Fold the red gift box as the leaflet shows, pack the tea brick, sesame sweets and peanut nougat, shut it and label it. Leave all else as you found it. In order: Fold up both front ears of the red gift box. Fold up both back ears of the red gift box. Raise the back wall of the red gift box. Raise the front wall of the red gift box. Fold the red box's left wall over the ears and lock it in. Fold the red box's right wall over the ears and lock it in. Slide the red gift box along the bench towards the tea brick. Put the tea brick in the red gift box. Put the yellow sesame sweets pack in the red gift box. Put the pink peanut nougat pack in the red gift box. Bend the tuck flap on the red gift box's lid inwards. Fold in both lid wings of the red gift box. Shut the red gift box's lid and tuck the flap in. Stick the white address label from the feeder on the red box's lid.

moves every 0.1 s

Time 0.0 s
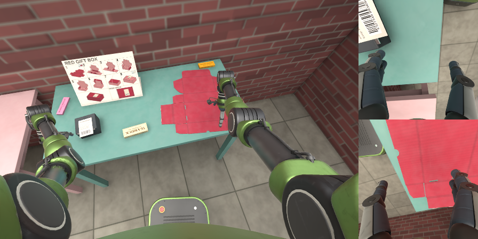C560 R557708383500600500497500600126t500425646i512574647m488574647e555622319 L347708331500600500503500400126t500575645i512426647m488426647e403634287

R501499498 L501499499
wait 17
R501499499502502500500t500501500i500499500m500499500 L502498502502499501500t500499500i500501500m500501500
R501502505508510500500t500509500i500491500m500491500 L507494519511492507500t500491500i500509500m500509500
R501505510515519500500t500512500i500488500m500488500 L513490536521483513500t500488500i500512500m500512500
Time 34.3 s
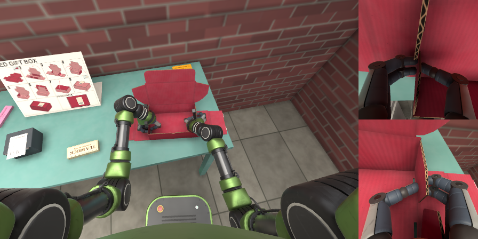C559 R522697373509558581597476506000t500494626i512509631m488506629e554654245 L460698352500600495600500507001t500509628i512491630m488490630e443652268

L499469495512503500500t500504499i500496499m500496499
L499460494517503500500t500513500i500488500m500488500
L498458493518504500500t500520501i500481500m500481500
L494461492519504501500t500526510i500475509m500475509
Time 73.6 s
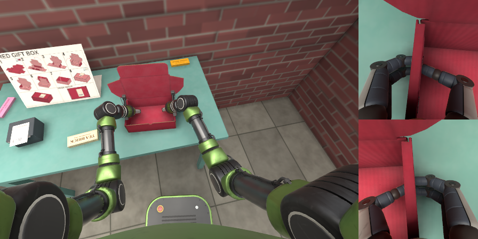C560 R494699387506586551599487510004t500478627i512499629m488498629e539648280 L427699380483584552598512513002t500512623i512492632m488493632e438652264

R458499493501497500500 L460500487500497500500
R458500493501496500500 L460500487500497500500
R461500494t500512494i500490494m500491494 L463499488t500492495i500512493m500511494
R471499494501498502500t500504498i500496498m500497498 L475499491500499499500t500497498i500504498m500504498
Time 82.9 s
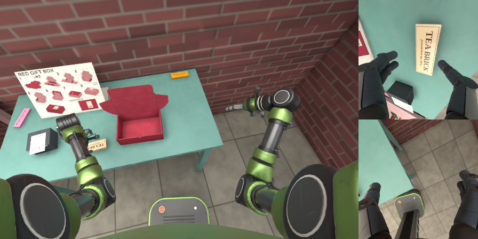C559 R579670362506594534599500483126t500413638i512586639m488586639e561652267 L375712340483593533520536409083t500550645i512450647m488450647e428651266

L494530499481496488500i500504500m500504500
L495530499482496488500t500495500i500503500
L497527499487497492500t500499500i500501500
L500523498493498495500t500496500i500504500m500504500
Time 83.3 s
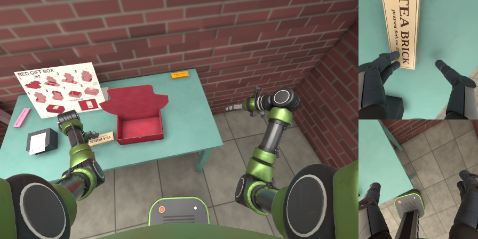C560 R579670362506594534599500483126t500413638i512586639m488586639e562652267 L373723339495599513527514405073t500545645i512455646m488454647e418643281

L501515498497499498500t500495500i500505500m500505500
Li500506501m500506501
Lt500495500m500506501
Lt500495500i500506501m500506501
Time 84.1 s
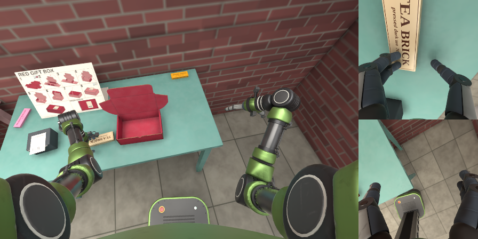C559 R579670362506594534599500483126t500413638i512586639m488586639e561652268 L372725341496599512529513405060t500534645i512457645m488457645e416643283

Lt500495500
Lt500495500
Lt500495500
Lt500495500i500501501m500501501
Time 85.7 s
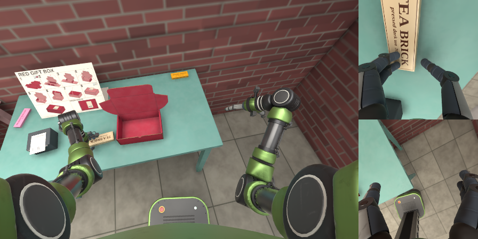C559 R579670363506594534599500483126t500413638i512586639m488586639e561652269 L372725341496599512529513405040t500513646i512456645m488455645e416643283

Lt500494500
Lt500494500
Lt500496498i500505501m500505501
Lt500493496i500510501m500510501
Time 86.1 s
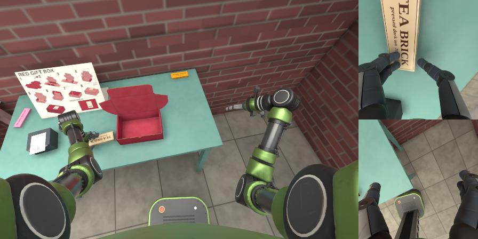C559 R579670363506594534599500483126t500413638i512586639m488586639e561652269 L372725341496599512529513405033t500506646i512456645m488455645e416643283

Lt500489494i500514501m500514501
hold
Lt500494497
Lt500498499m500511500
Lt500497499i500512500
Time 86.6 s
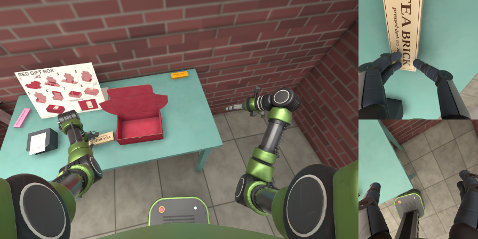C559 R579670362506594534599500483126t500413638i512586639m488586639e561652268 L372725341496599512529513405022t500498641i512459645m488458646e416642283

Lm500512500
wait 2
L502506495t500502500i500510500m500510500
L501500496t500522505i500503501m500503501
L501494498497501499500t500540506i500495501m500495501
L502489500500501501500t500543504i500491501m500492501
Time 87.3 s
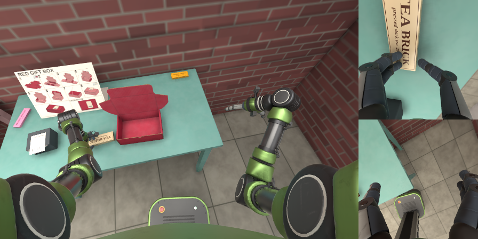C560 R579670362506594534599500483126t500413638i512586639m488586639e561652267 L373724340497599510529511405039t500515646i512459646m488459646e416642282

L504487505503502502500t500535500i500491500m500491500
L508487507504502503500m500495500
L511491511504502502500i500498500
L513494513504501502500
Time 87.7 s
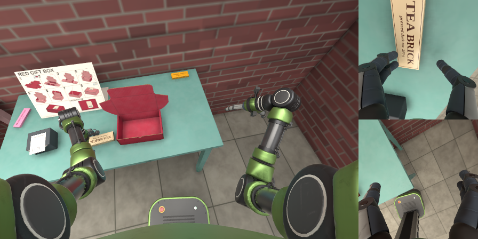C559 R579670362506594534599500483126t500413638i512586639m488586639e561652267 L375720343494599514526515405080t500549646i512451646m488451647e419644281

L514495515505501502500
L514495514506502503500
L514495513507503504500
L514495512508502504500
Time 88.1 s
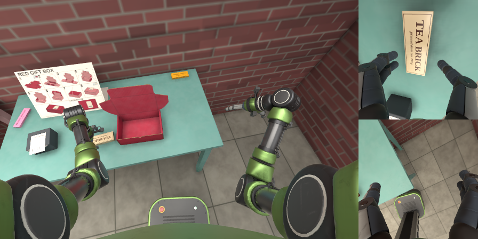C560 R579670362506594534599500483126t500413638i512586639m488586639e562652267 L380719348491597521523522405082t500550646i512451647m488451647e423645279

L510497508506501503500
hold
hold
hold
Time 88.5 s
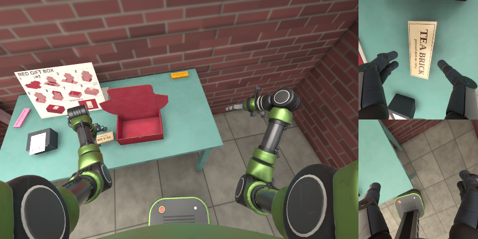C559 R579670362506594534599500483126t500413638i512586639m488586639e561652267 L382718351489596526522528406082t500550646i512451647m488451647e425647277

hold
L500499499
L500499499
L499499499
hold
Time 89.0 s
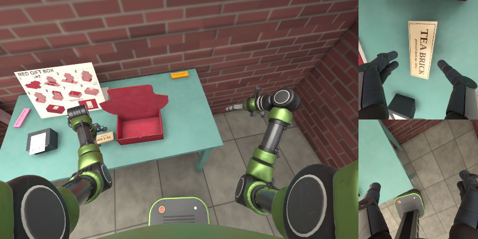C559 R579670362506594534599500483126t500413638i512586639m488586639e561652267 L382718351489596526522528406082t500550646i512451647m488451647e425647277

hold
hold
L500505501492498496500t500496500i500504500m500504500
L499510502486496492500t500497500i500502500m500502500
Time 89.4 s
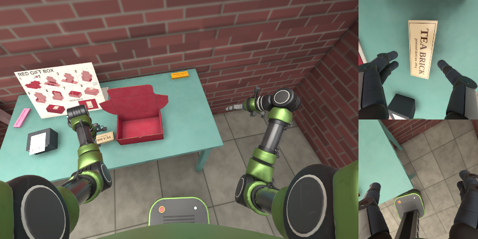C559 R579670362506594534599500483126t500413638i512586639m488586639e561652267 L382718351489596525522527406082t500550646i512451647m488451647e424646279

L499515503485495492500t500493500i500506500m500505500
L499518501489496494500t500499500i500501500m500501500
L500519499493498496500t500494500i500505500m500505500
L501518498t500496500i500504500
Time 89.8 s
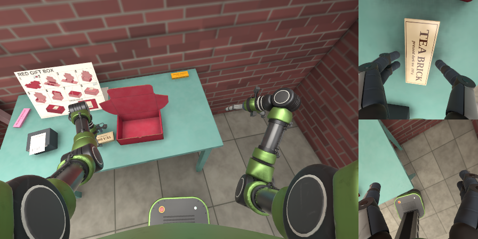C560 R579670362506594534599500483126t500413638i512586639m488586639e562652267 L382725351497600508529509405073t500545646i512455647m488455647e417637291

L501512498t500495500i500505500m500505500
Lt500495500i500505500m500505500
Lt500495500i500505500m500505500
Lt500495500i500505500m500505500
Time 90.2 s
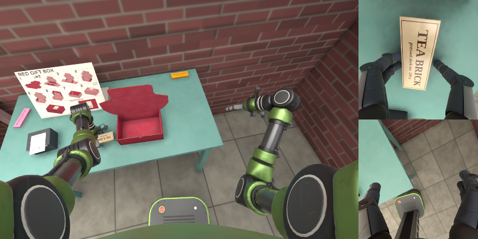C559 R579670362506594534599500483126t500413638i512586639m488586639e561652267 L382728351498600507529507405063t500540645i512460647m488460647e415635295

Lt500495500i500500499m500505500
Lt500495500i500499500m500505500
Lt500495500m500505500
Lt500495500m500500499
Lt500497500i500503500m500502500
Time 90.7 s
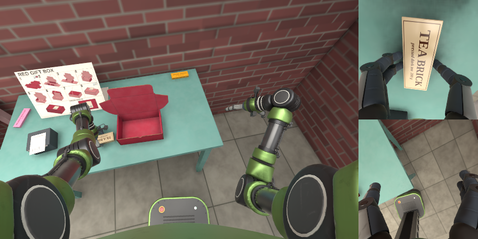C559 R579670362506594534599500483126t500413638i512586639m488586639e561652267 L382728351498600507529507405057t500537646i512461647m488464647e415635295

Lt500492499i500507500m500507499
Lt500487497i500511498m500512498
Lt500487497i500510499
Lt500486497i500510498m500513498
hold
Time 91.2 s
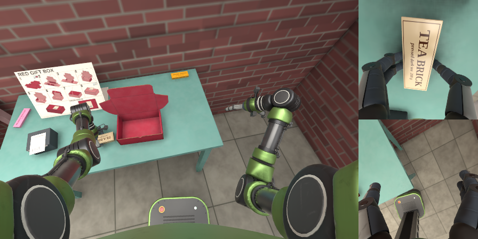C559 R579670362506594534599500483126t500413638i512586639m488586639e561652267 L382728351498600507529507405053t500535645i512464646m488465646e415635295

hold
L500486500503500502500i500509499
L500473500507501504500
L501462498513502507500
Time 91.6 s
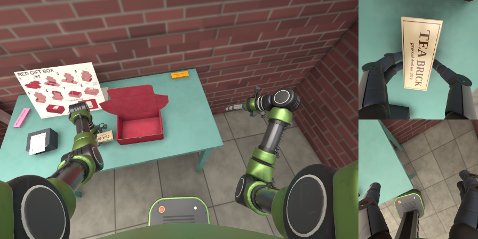C560 R580670362506594534599500483126t500413638i512586639m488586639e562652267 L382723351496599512528513405053t500535645i512464646m488465647e418638290

L503458496519504510500
L505456497523506512500
L511452503526512512500
L518450509527517511500
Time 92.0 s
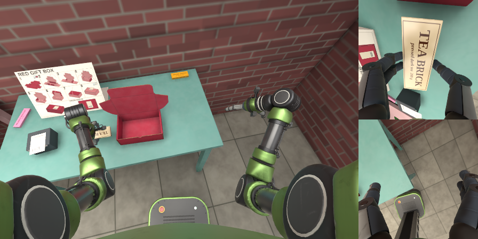C559 R579670362506594534599500483126t500413638i512586639m488586639e561652267 L383710352486593535519537409053t500535645i512464646m488465647e428649272

L526454513524519509500
L534462515519518507500
L546471515513514504500
L558477513509510502500
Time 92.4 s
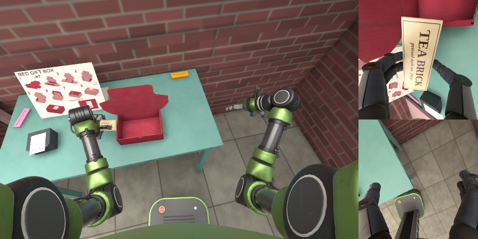C559 R579670362506594534599500483126t500413638i512586639m488586639e561652267 L397695358489579560494560420053t500535645i512464646m488465647e436653260

L570483511505504500500
L577487510502500498500
L575494510499497496500
L568501511497495494500
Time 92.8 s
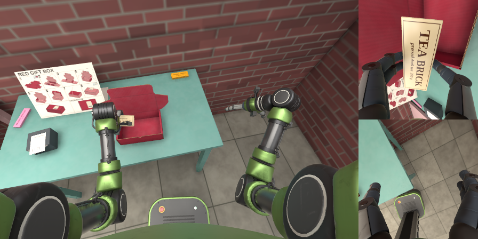C559 R579670362506594534599500483126t500413638i512586639m488586639e561652267 L419691362490578562495562422053t500535645i512464646m488465647e440654257

L557511513495493491500
L546520514492492490500
L535531515488492490500
L526540515483493491500
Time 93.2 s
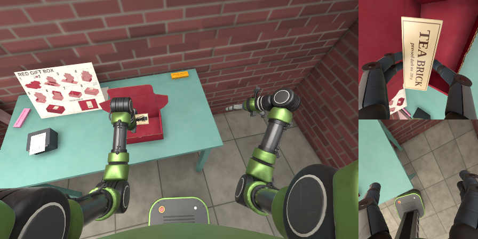C559 R579670362506594534599500483126t500413638i512586639m488586639e561652267 L438699367494585552510552415053t500535645i512464646m488465647e442652265

L515548514478495493500
L507552512475498496500
L502548509476500498500
L500541505481501499500
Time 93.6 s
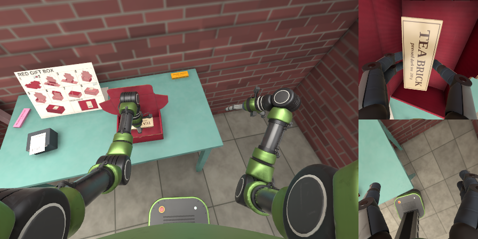C560 R579670362506594534599500483126t500413638i512586639m488586639e561652267 L441716371496596529514529405053t500535645i512464646m488465647e442645285

L499532501487501499500
L499525498493501499500t500490498i500507499m500509499
L499514498t500497500i500502500m500503500
L500506498499500500500t500501500i500499500m500499500
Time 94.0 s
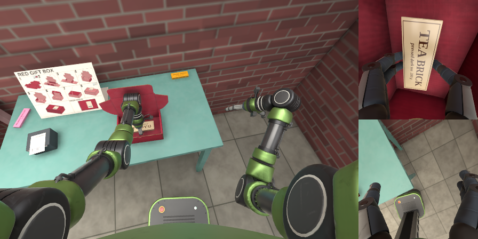C560 R579670361506594534599500483126t500413638i512586639m488586639e561652267 L441726371498598517513517402054t500536645i512464647m488464647e441638297

Lt500502500i500498500m500498500
Lt500503500i500497500m500497500
Lt500504500i500496500m500496500
Lt500506500i500495500m500496500
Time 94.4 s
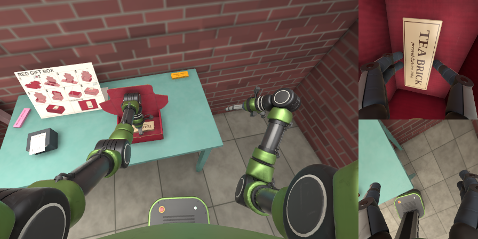C560 R579670362506594534599500483126t500413638i512586639m488586639e561652267 L441726371497599517514517402061t500539645i512461647m488461647e441638298

Li500497500
Lt500504500
Lt500503501
hold
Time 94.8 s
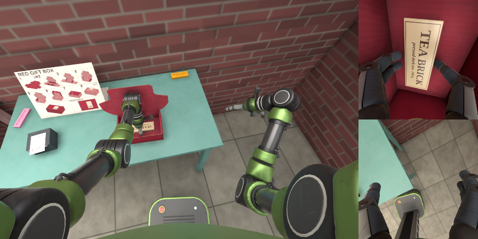C560 R579670362506594534599500483126t500413638i512586639m488586639e561652267 L441726371497599517514517402066t500542645i512458647m488459647e441638298

Lt500503501
Lt500502500
hold
hold
hold
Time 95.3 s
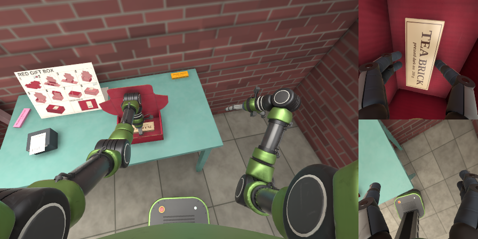C560 R579670362506594534599500483126t500413638i512586639m488586639e561652267 L441726371497599517514517402068t500544646i512458647m488459647e441638298

L499484499502500500500
L499469497505500500500
L500457494513499500500t500499500
L501455489520499501500
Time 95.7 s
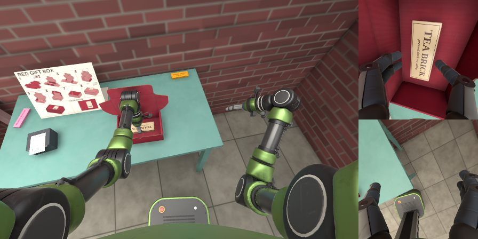C560 R579670361506594534599500483126t500413638i512586639m488586639e561652267 L441716370497597525514525404068t500544646i512458647m488459647e441642290

L498453484525498501500
L492450478527498503500
L483449471527496504500
L474451466523496505500
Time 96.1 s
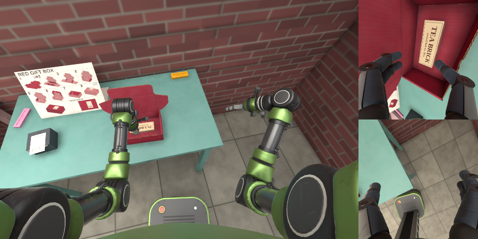C559 R579670362506594534599500483126t500413638i512586639m488586639e561652267 L437699364493584554516554417067t500543646i512458647m488459647e442652266

L468453462520495505500
L465454461518495506500
L464455460517494506500
L464455460517494506500
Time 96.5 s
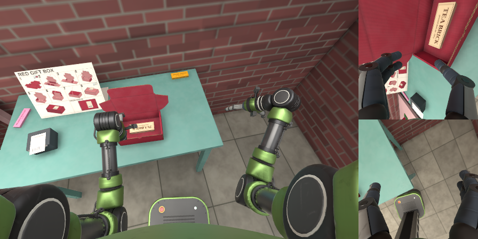C559 R579670362506594534599500483126t500413638i512586639m488586639e561652268 L427685353486572568516569430067t500543646i512458647m488459647e442654244

L465456460517494506500
L465456461517495506500
L469462466515495506500
L480475478
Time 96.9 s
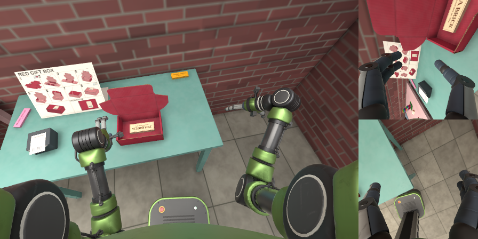C559 R579670362506594534599500483126t500413638i512586639m488586639e561652268 L414668339476555580515584447067t500543646i512458647m488459647e447653228

hold
L497497497
hold
hold
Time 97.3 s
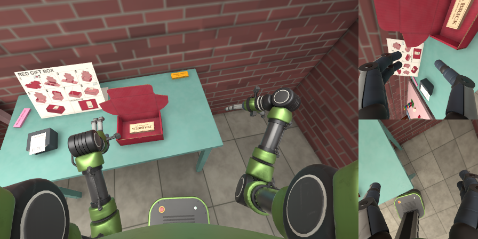C559 R579670362506594534599500483126t500413638i512586639m488586639e561652268 L412667338475553581514585449067t500543646i512458647m488459647e449652225

B502500502
B509500510
B520500522
L500501502500500500500 B532501534
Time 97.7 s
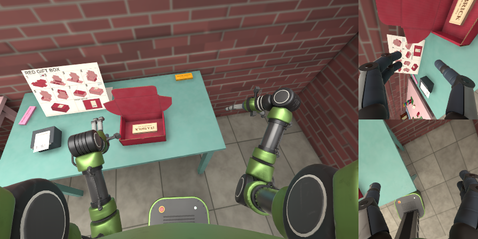C559 R579669363506594534599500483126t500413638i512586639m488586639e561652268 L412666339475553581514585449067t500543646i512458647m488459647e448652227

B542501544
B549502552
B553502556
B553502557
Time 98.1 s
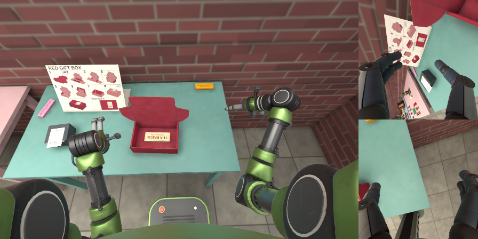C560 R579670362506594534599500483126t500413638i512586639m488586639e562652263 L412667338475553581514585449067t500543646i512458647m488459647e448652222

B550502554
B545502549
B537502541
B527501531
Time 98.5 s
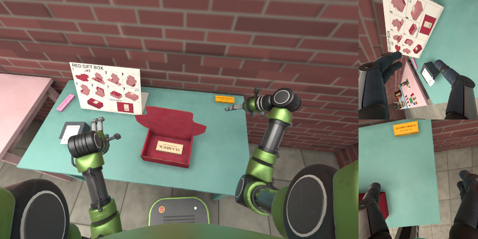C560 R579670361506594533599500483126t500413638i512586639m488586639e562652264 L413667337475553581514585449067t500543646i512458647m488459647e449652222

B516500518
hold
hold
hold
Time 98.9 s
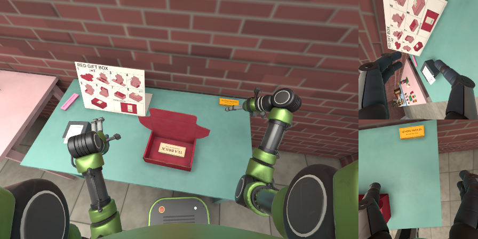C559 R579670361506594534599500483126t500413638i512586639m488586639e561652267 L413666337475553581514585449067t500543646i512458647m488459647e449652224

hold
hold
hold
hold
